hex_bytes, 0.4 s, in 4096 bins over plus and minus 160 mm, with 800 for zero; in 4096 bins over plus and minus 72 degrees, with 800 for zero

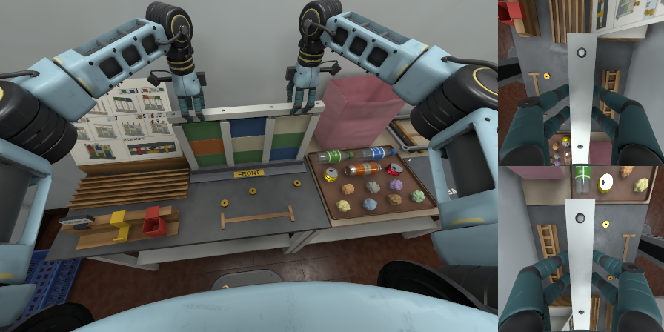R 152 348 475, 0 100 0, 11 0 -99, 24, tips 19 -20 130, 19 20 130, -19 20 130, -19 -20 130. L -161 349 439, 0 100 0, -12 0 99, 24, tips 19 20 130, 19 -20 130, -19 -20 130, -19 20 131. Base. Head -6 55. Camera 660, 0 82 58, 100 0 0

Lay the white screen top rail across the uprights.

7FF809892800800800EA780074B84E80090489680091389F8006EB8A07FD80A888800800800EBC8008AE84F8006E78A68006E78A68009178A2800800800800800
